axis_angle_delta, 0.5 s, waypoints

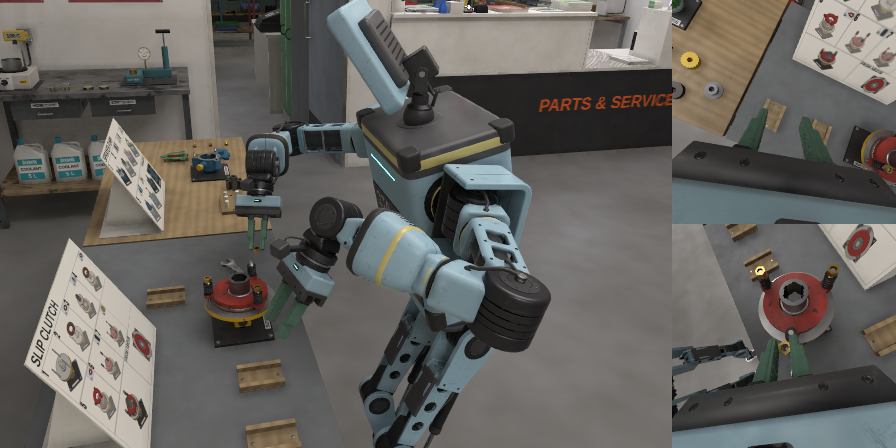R 407 -84 171, 16 56 -81, 97 -26 1, 16. L 422 362 255, 51 10 -85, 20 -98 0, 45. Base. Camera 538 1187 855, -23 -87 -44, -97 24 2

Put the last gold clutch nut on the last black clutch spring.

right position: 0.5 -0.2 -0.2; rotation: 0.36 0.92 0.15 0.4; gripper: 1.2
left position: 0.5 -0.2 -0.1; rotation: 0.36 0.93 0.03 0.4
base: 0.2 -0.1 0.0
